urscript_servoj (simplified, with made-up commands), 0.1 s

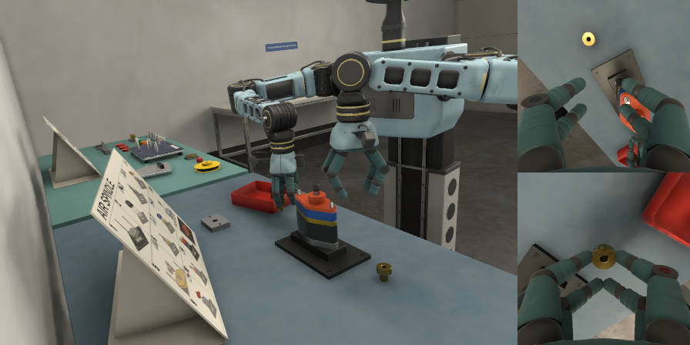R joints 85 34 -93 108 84 -85 -143, 423 -80 927, 0 0 -100, -79 -61 0, 23, tips 19 -19 130, 19 20 131, -19 7 126, -19 -8 126. L joints 90 46 -81 103 -88 99 21, 471 175 1032, 0 -1 -100, 81 -59 0, 41, tips 19 29 131, 19 -29 131, -19 -30 131, -19 29 131. Torso joints 710. Base. Camera 1025 597 1297, -58 -76 -30, -77 63 -11
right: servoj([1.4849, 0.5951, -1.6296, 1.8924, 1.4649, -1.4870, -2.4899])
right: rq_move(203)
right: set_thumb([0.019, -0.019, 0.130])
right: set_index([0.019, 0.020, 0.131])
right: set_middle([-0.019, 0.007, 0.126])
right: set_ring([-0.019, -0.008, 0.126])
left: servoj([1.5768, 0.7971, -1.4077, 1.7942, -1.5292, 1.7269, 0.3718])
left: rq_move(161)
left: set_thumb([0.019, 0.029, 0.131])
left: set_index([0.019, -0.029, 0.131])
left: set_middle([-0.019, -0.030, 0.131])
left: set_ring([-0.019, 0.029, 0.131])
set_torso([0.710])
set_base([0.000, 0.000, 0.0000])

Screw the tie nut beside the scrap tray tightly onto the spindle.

right: servoj([1.5874, 0.5889, -1.5568, 1.8963, 1.5897, -1.5864, -2.4876])
right: rq_move(238)
right: set_thumb([0.019, -0.010, 0.127])
right: set_index([0.019, 0.004, 0.125])
right: set_middle([-0.019, 0.005, 0.125])
right: set_ring([-0.019, -0.007, 0.126])
left: servoj([1.5087, 0.9452, -1.4338, 1.8513, -1.5855, 1.6652, 0.0293])
left: rq_move(178)
left: set_thumb([0.019, 0.025, 0.131])
left: set_index([0.019, -0.023, 0.130])
left: set_middle([-0.019, -0.024, 0.130])
left: set_ring([-0.019, 0.023, 0.130])
set_torso([0.711])
set_base([0.000, 0.000, -0.0001])
